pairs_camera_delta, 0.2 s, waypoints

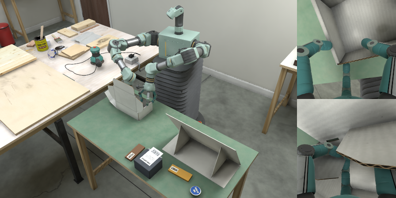R -174 53 1940, -17 89 43, 99 16 5, 6, tips 0 -16 127, 6 0 123, -11 4 126. L -11 23 1853, -14 94 32, -85 -28 44, 65, tips 0 42 144, 31 -22 142, -36 -21 144. Base. Camera 1236, -4 -79 -62

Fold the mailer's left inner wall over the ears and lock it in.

R: position x=-2 y=+1 z=-1 rotation rx=+0.0 ry=-0.2 rz=+0.0 grip=+3 thumb thumb_x=+0 thumb_y=-6 thumb_z=+3 index index_x=+2 index_y=+5 index_z=+5 middle middle_x=+2 middle_y=+2 middle_z=+2 | L: position x=+5 y=+11 z=+15 rotation rx=+3.2 ry=+0.2 rz=-1.0 grip=-15 thumb thumb_x=+0 thumb_y=+1 thumb_z=+0 index index_x=-27 index_y=+9 index_z=-5 middle middle_x=+0 middle_y=+0 middle_z=+0 | base forward=+0 left=+0 turn_left=+0.0
